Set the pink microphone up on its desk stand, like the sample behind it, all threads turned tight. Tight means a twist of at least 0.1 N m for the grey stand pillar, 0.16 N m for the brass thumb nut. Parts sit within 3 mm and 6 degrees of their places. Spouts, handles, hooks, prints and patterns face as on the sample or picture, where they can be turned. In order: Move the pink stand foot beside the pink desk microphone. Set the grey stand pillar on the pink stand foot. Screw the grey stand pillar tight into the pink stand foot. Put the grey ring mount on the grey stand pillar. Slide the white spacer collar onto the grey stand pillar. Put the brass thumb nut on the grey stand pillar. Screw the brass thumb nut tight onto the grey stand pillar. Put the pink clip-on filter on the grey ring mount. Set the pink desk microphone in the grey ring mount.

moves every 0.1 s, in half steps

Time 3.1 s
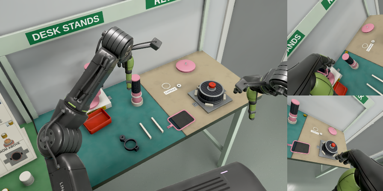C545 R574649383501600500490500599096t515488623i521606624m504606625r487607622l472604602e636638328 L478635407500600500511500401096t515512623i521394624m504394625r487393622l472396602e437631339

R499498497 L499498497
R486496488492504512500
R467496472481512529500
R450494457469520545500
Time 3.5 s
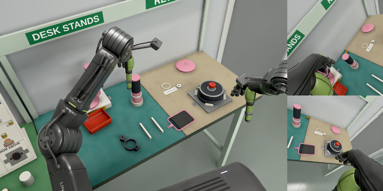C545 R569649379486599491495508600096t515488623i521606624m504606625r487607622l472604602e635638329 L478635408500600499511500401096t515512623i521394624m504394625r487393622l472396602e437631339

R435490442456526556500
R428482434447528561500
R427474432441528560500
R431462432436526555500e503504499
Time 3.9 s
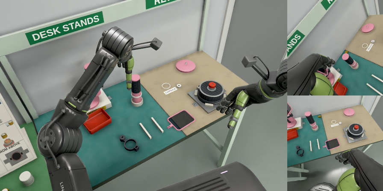C545 R552644364442573464503547588096t515488623i521606624m504606625r487607622l472604602e635640330 L478635407500600500511500401096t515512623i521394624m504394625r487393622l472396602e437631339

R437454434434524552500
R444444438430522550500
R451438442428520549500
R457428447426518548500
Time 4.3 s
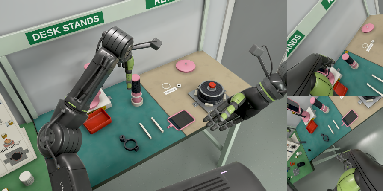C545 R539630351416522450491584553096t515488623i521606624m504606625r487607622l472604602e636642330 L478635407500600500511500401096t515512623i521394624m504394625r487393622l472396602e437631339

R464420455424514544500
R472414466423510542500e503508499
R480412474423506542500e504508497
R486408484423506542500
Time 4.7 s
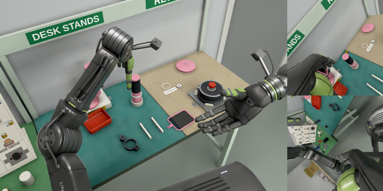C545 R533610344414468460464593501096t515488623i521606624m504606625r487607622l472604602e637644329 L478635407500600500511500401096t515512623i521394624m504394625r487393622l472396602e437631339

R493410496422504539500
R501412507420504538500
R506416519421502536500
R513422531421502536500e503514499
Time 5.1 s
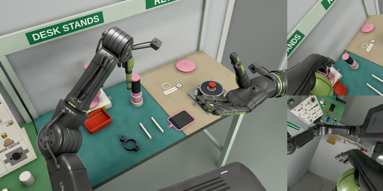C545 R534589348428431494441565452096t515488623i521606624m504606625r487607622l472604602e637647329 L478635407500600500511500401096t515512623i521394624m504394625r487393622l472396602e437631339

R517430542421502536500e506516496
R521442551419504535500e503518499
R525454562418502535500e501522503
R527468570418502533500
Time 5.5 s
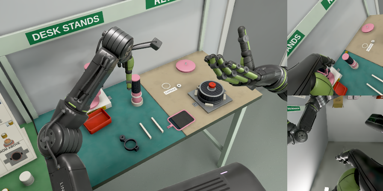C545 R540577362447426541430510429096t515488623i521606624m504606625r487607622l472604602e638651329 L478635407500600500511500401096t515512623i521394624m504394625r487393622l472396602e438631339

R526482573419504531500
R527498576418506528500
R526516578416506525500
R523532574417506523500
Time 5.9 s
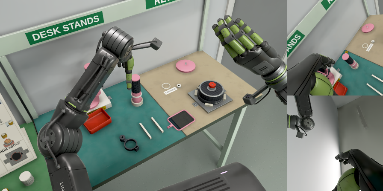C545 R547579381462457582431454444096t515488623i521606624m504606625r487607622l472604602e636657332 L478635407500600500511500401096t515512623i521394624m504394625r487393622l472396602e438631339

R522548567416508520500
R520562562415508518500
R519572555414510515500
R518582540414510510500
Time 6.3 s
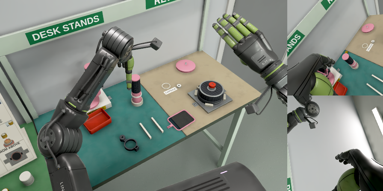C545 R552596395470512595437423490096t515488623i521606624m504606625r487607622l472604602e632663336 L478635408500600500511500401096t515512623i521394624m504394625r487393622l472396602e438631339

R516594526414510506500
R517604511414512501500
R518610496412512496500
R518612478413510490500
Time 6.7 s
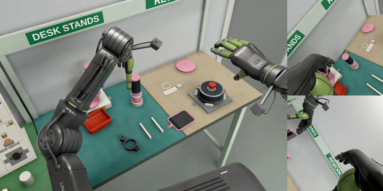C545 R556622396477568570438435544096t515488623i521606624m504606625r487607622l472604602e633659336 L478635407500600500511500401096t515512623i521394624m504394625r487393622l472396602e437631339

R523612460414508484500
R526602444419508479500
R528594431422506476500
R526578435433504477500
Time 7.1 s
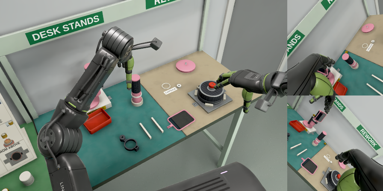C545 R563645383493598520435480574096t515488623i521606624m504606625r487607622l472604602e633655335 L478635407500600500511500401096t515512623i521394624m504394625r487393622l472396602e437631339

R522560448448502483500
R512536468468500488500
R505512487488500494500
hold
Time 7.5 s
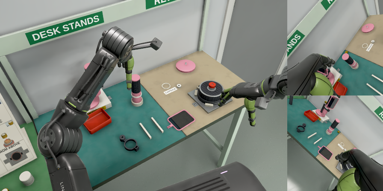C545 R566652377500600500435500576096t515488623i521606624m504606625r487607622l472604602e633655336 L478635408500600500511500401096t515512623i521394624m504394625r487393622l472396602e437631339

R496498498500500500500
hold
B502498501
B507492505
R500498500 B513484509
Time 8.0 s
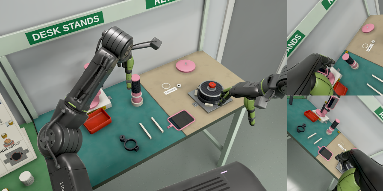C545 R566652378500600500435500576096t515488623i521606624m504606625r487607622l472604602e634655338 L478634408500600500511500401096t515512623i521394624m504394625r487393622l472396602e438631340

L503500504 B520475514
B526468518
B531462522
B535458524
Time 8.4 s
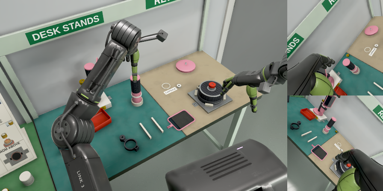C545 R572652392500600500431500572096t515488623i521606624m504606625r487607622l472604602e642655356 L483635418500600500516500401096t515512623i521394624m504394625r487393622l472396602e446631348

B539454527
B542451529
B543449530
B544448530
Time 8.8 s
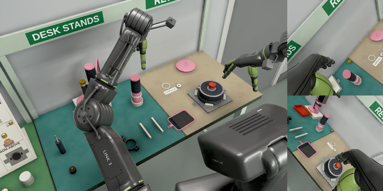C545 R580652417500600500425500566096t515488623i521606624m504606625r487607622l472604602e652655386 L489635434500600500525500403096t515512623i521394624m504394625r487393622l472396602e459631361

B543449529
B541452527
B538456526
B534460524
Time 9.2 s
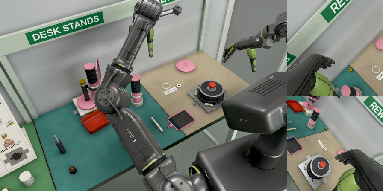C545 R586652442500600500420500560096t515488623i521606624m504606625r487607622l472604602e660655418 L494635452500600499533500406096t515512623i521394624m504394625r487393622l472396602e469631376

B528466520
B523472516
B517479512
B511487507
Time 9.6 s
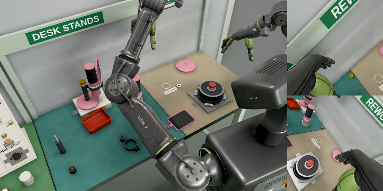C545 R588652457500600500417500555096t515488623i521606624m504606625r487607622l472604602e664655436 L496635462500600499538499407096t515512623i521394624m504394625r487393622l472396602e475631385

R498496495
hold
hold
hold
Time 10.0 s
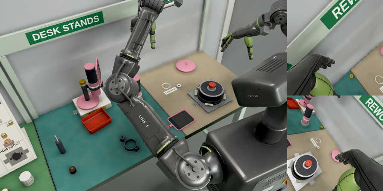C545 R588652457500600500416500555096t515488623i521606624m504606625r487607622l472604602e664655438 L495634462500600500538500408096t515512623i521394624m504394625r487393622l472396602e475631386

hold
hold
hold
hold
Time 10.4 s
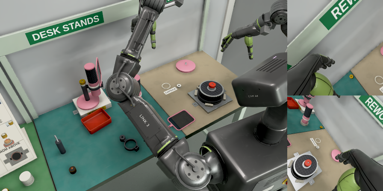C545 R589652458500600500417500555096t515488623i521606624m504606625r487607622l472604602e665655438 L496635463500600499538499408096t515512623i521394624m504394625r487393622l472396602e476631386

hold
Rt500499500i500502500
Rt500493497i500508496m500504498r500502499
Rt500485492i500515492m500513493r500509495l500505497
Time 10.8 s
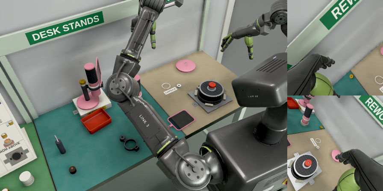C545 R589652458500600500416500555096t515487623i521607624m504607625r487607621l472604602e664655438 L496635463500600499538500408096t515512623i521394624m504394625r487393622l472396602e476631386

Rt501480487i500520487m500516489r500517489l499509494
Rt499483487i500519485m500516488r500518487l498516486 L499498497
Rt499489490i500512488m500511490l498516484
Rt499494494m500509493r500508493
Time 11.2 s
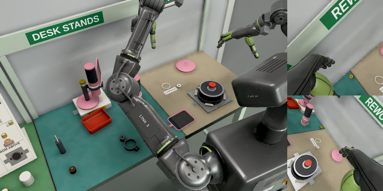C545 R589652458500600500416500555096t515466609i521627610m504625612r487626609l471617592e664655438 L496635463500600499538500408096t515512623i521394624m504394625r487393622l472396602e476631386

Rr500505496
Rl499504496
R494504504500504500500t501508507i500489510m500488510r500488509l501495506
R485514517500514500500t500512510r500488510l501495506
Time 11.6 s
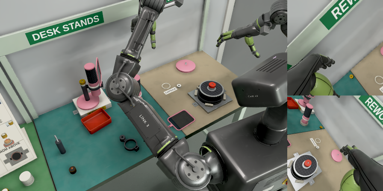C545 R588653459500600500417500556096t515465608i521628609m504629610r487628607l470622587e664655438 L496635463500600499538500408096t515512623i521394624m504394625r487393622l472396602e476631386

R472528533500526500500t500512509i500488509m500488509r500489509l501495505
R460542547501536498500t500508505l501496504
R451552556501542498500i500494502m500498500r500498501
R447552561501544498500t500494497i500499501m500499501
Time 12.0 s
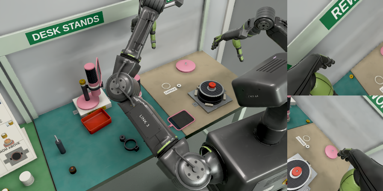C545 R580661469500600499433501575096t515477617i521616618m504617619r487617616l472615594e658657442 L496635463500600499538500408096t515512623i521394624m504394625r487393622l472396602e476631386

R446554562503546499500t500497498
R449554562503546499500t500499499
R449556562502546501500t500503501
R449556562502546501500t500506503i500498501m500499500
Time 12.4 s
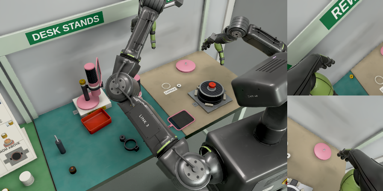C545 R569673483500600499462500593096t515475616i521616618m504616620r487617616l472614595e645661446 L495635463500600499538500408096t515512623i521394624m504394625r487393622l472396602e476631386

R447558561503546499500t501516506i500490503m500495501
R447556561501546498500t502501501i500500499m500500499
R449554562501546498500t500497499
R450554560503546499500i500506498m500503499e407504502
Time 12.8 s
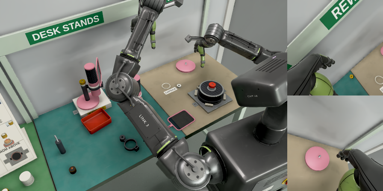C545 R558686498500600499496501600096t516481619i521613619m504615619r487617616l472614595e627664449 L495635463500600499538500408096t515512623i521394624m504394625r487393622l472396602e476631386

R454552555503542499500e410498497
R459544551503538499500e409500490
R467534539502532501500
R475526528502522501500
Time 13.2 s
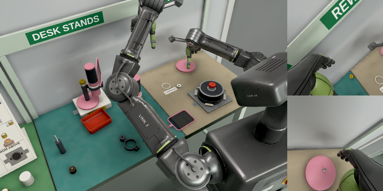C545 R548696509500600500525500597096t515478617i521616618m504616619r487617616l472614595e608663447 L495635463500600500538500408096t515512623i521394624m504394625r487393622l472396602e476631386

R487516516501514498500
hold
hold
R503496499502500501500
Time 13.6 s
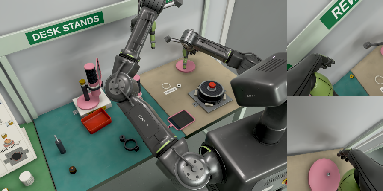C545 R546698512501600500531500595096t515478617i521616618m504616619r487617616l472614595e603663446 L495635463500600500538500408096t515512623i521394624m504394625r487393622l472396602e476631386

hold
R497506501
R493518505
R493526505
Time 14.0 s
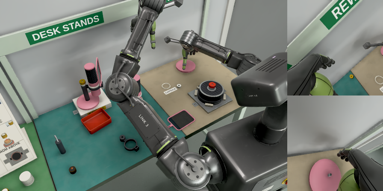C545 R546700513500600500531500595096t515478617i521616618m504616619r487617616l472614595e602664446 L495635463500600500538500408096t515512623i521394624m504394625r487393622l472396602e476631386

R497530501
R501530498t500505503i500495503m500496503r500495503l500495504
R501522498
R501514498i500495503m500495503l500495504
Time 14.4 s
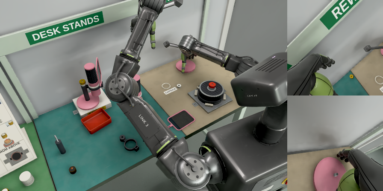C545 R545706513500600500531500595096t515481619i521612620m504614621r487613618l472611598e601667445 L495635463500600499538500408096t515512623i521394624m504394625r487393622l472396602e476631386

Ri500495503m500495503r500496503l500492505
Rt500504503i500496503m500495503r500496503l500493505
Ri500495503m500495503r500495503
Rt500505502i500494502m500493501r500494501
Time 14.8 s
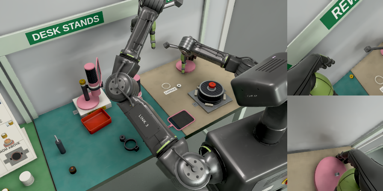C545 R545707513500600501531499595096t515485622i521608623m504610624r488609621l472603603e601668445 L495635463500600500538500408096t515512623i521394624m504394625r487393622l472396602e476631386

Rt500507502i500496501m500493501r500494500
Ri501500500m500493501r500495500
Rt500499500i500502499m500496501r500494500l500503498
Rr500494500
R500490496r500494500
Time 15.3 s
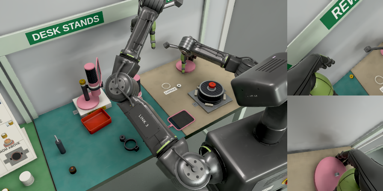C545 R545707513500600501531499595096t515487623i521607623m504607624r488600621l472604602e601668445 L495635463500600500538500408096t515512623i521394624m504394625r487393622l472396602e476631386

R499474493i500501500r500500501l500502499
R489466477499494502500r500501500l500502499
R475476452499484502500t500518504i500492502m500494501r500503500l500501500
R464490430500476500500t501537505i499482504m500489501r500498500l500498501
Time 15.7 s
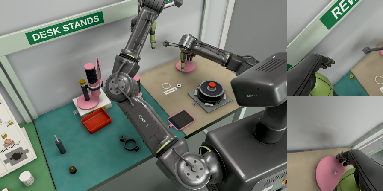C545 R542702508500600500525500597096t515489623i521607624m504603625r487600622l472607601e603667446 L495635463500600499538500408096t515512623i521394624m504394625r487393622l472396602e476631386

R457496418500470500500t500503501i500496502m500496500r500495500l500495503e513510505
R452496413499468502500t500497498i500495500m500496499l500496502e510506503
R448496407499468502500i500499499m500502500r501499500l500498501
R448496407500470500500t500497498i500498499
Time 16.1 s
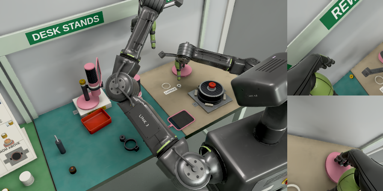C545 R532702490500600501503499600082t515499625i521595626m504597625r486599621l472602603e606669446 L495635463500600499538500408096t515512623i521394624m504394625r487393622l472396602e476631386

R447496406500468500500t500502499i500498499m500503500l500501500
R451498410497466501500t500504500i500496500
R451498410497464501500t500505500i500495500l500504497
R451496410499466502500t500505500i500495500
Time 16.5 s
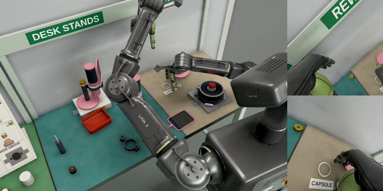C545 R521702469500600500477500597079t515502624i521592625m504600625r487599621l472603603e602672445 L495635463500600499538500408096t515512623i521394624m504394625r487393622l472396602e476631386

R453496411500466500500t500505500i500495500e475500492
R456496415500466500500t500505500i500495500e475498492
R461496426499470502500t500505500i500495500e478502491
R468498439499476502500t500504500i500495500e478502491
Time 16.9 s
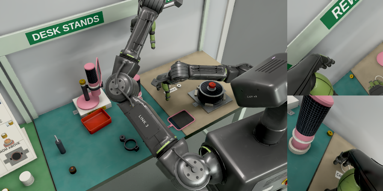C545 R511702451500600500454500589070t515508624i521586625m504600625r488599621l473604603e597672443 L495635463500600499538500408096t515512623i521394624m504394625r487393622l472396602e476631386

R478498455500484500500t500504500i500495500
R487498473500490500500t500504500i500495500
Ri500495500
Rt499503500i500495500
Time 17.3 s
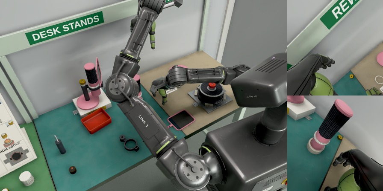C545 R507702445500600501447500585063t516512624i521580625m504600625r488599621l473604603e594672442 L495635463500600500538500408096t515512623i521394624m504394625r487393622l472396602e476631386

Rt499498500i500495500
Ri500495500
Rt500497500i500495500
R504496497i500495500
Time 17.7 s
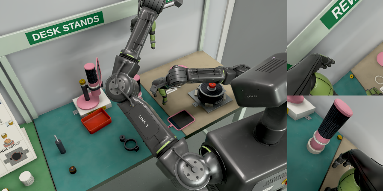C545 R507702445500600500447500585061t515511624i521574625m504600625r488599621l472604603e594672442 L495635463500600500538500408096t515512623i521394624m504394625r487393622l472396602e476631386

Ri500495500
Rt500499500i500495500
R503496499i500495500
Ri500495500
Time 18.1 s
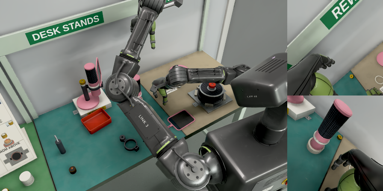C545 R507702445500600500447500585059t515510624i521568625m504600625r488599621l472604602e594672442 L495635463500600500538500408096t515512623i521394624m504394625r487393622l472396602e476631386

Ri500495500
Rt500499500i501495500
Ri501495500
Ri500495500
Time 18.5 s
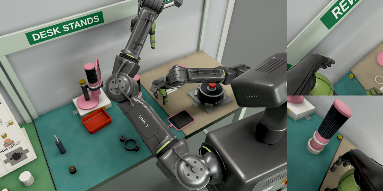C545 R508702445500600500447500585057t515509624i521562625m504600625r488599621l472604602e594672442 L495635463500600500538500408096t515512623i521394624m504394625r487393622l472396602e476631386

Ri500495500
Ri500495500
Ri500494500
Ri500494500
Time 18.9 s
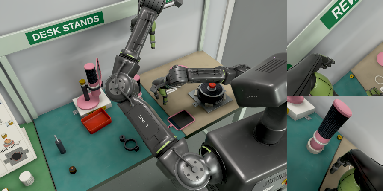C545 R508702445500600500447500585054t515509624i521556626m504600625r488599621l472604602e594672442 L495635463500600500538500408096t515512623i521394624m504394625r487393622l472396602e476631386

Rt500503500i500495499m500499500r500499500l499500500
Rt501522497i499490495m500493500r500497501l500498501
Rt500504500i500498500m500495500r500495500l500496503
Rt500503500m500495500r500495500l500495503
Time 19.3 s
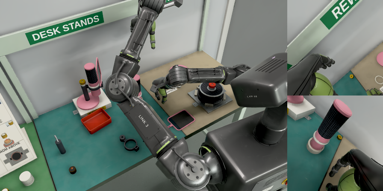C545 R508702445500600500447500585034t515522623i521547623m504595625r488596622l473600604e594672442 L495635463500600500538500408096t515512623i521394624m504394625r487393622l472396602e476631386

Rt500500501m500495500r500496500l500496502
Rt500502500m500495500r500495500l500498501
Rt500503500m500495500r500495500l500498501
Rt500503500m500495500r500495500l500496502
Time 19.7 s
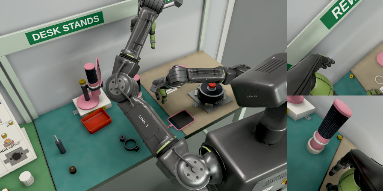C545 R507702445500600500447500585035t515520624i521550626m504590625r488590622l472597606e594672442 L495635463500600500538500408096t515512623i521394624m504394625r487393622l472396602e476631386

Rm500495500r500495500l500496502
Rm500495500r500495500l500496502
Rt500503500m500495500r500495500l500496502
Rm500495500r500495500l500495501
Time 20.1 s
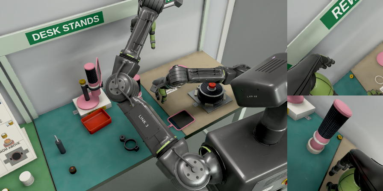C545 R507702445500600500447500585029t515523624i521550626m504584625r488584622l472592608e594672442 L495635463500600500538500408096t515512623i521394624m504394625r487393622l472396602e476631386

Rt500503500m500495500r500495500l500496501
Rt500503500m500495500r500495500l500497500
Rt500503500m500495500r500495500l499500499
Rt500503500m500495500r500495500l499502499
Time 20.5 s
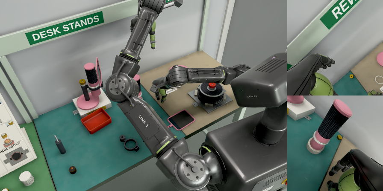C545 R507702445500600500447500585023t515526624i521550626m504578625r488578622l473583611e594672442 L495635463500600500538500408096t515512623i521394624m504394625r487393622l472396602e476631386

Rt500503500m500495500r500495500l499503498
Rt500504500m500495500r500495500l499503498
Rt500504500m500495500r500495500l499504498
Rt500504500m500495500r500495500l499508498
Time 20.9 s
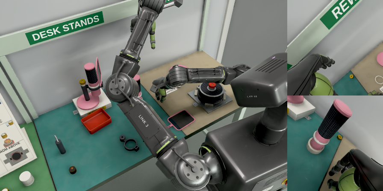C545 R507702445500600500447500585016t515530624i521550626m504572625r488572622l473582611e594672442 L495635463500600500538500408096t515512623i521394624m504394625r487393622l472396602e476631386

Rt500503500m500495500r500495500
Rt500504500m500495500r500495500
Rt500504500m500495500r500495500
Rt500504500m500495500r500495500
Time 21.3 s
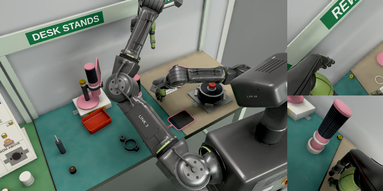C545 R507702445500600500447500585008t515534624i521550626m504566625r488566622l472590609e594672442 L495635463500600500538500408096t515512623i521394624m504394625r487393622l472396602e476631386

Rt500504500m500495500r500495500
Rt500504500m500495500r500495500
Rt500504500m500495500r500495500
R505492503t500490500i500514500m500505500r500506500l501480501
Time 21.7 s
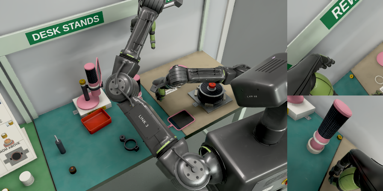C545 R507702445500600500447500585002t515538625i521551626m504560625r488560622l472590609e594672442 L495635463500600500538500408096t515512623i521394624m504394625r487393622l472396602e476631386

R510480512t500477500i501525500m500518500r500514500l500490500
R518474531t500466500i500534500m500526500r500529500l500506498
R534482562t500462500i500539500m500530501r500537500l500522495
R547494584t500464496i499541494m500534498r500541495l499529489
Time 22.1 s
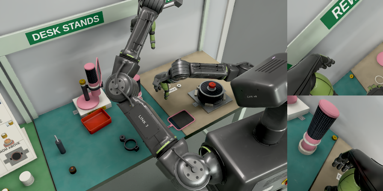C545 R511698452500600501447500585062t515507625i522585627m504584626r488587623l472590608e598670444 L495635463500600500538500408096t515512623i521394624m504394625r487393622l472396602e476631386

R554500592t500471492i499530491m500530494r500525495l501520490
R553500594t500482492i500517492m500521493r500515495
R552498593i500507496m500511495r500507497l501506496
R552498593500500500500l499504497e545492509
